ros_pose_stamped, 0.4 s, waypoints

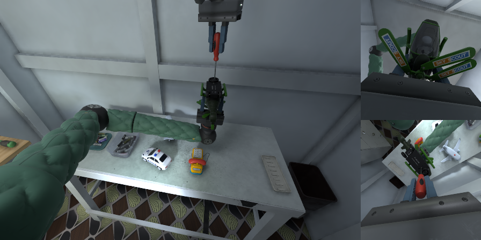R 667 -18 569, 2 -7 -100, 41 91 -6, 22. L 652 -29 398, 0 1 100, -1 100 -1, 57. Base. Head 9 39. Camera 149 14 689, 76 13 -64, 16 -99 0
right_pose: {position: {x: 0.6670, y: -0.0176, z: 0.5687}, orientation: {x: 0.211, y: 0.977, z: -0.032, w: 0.015}}
right_gripper: {position: 0.0216}
left_pose: {position: {x: 0.6516, y: -0.0291, z: 0.3978}, orientation: {x: -0.003, y: -0.001, z: 0.005, w: 1.000}}
left_gripper: {position: 0.0568}
base: {forward: 0.0000, left: 0.0000, turn_left: 0.000}
head: {pan: 0.164, tilt: 0.681}

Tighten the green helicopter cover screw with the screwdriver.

right_pose: {position: {x: 0.6664, y: -0.0187, z: 0.5693}, orientation: {x: -0.261, y: 0.965, z: -0.032, w: -0.001}}
right_gripper: {position: 0.0000}
left_pose: {position: {x: 0.6511, y: -0.0290, z: 0.3986}, orientation: {x: -0.003, y: -0.001, z: 0.005, w: 1.000}}
left_gripper: {position: 0.0472}
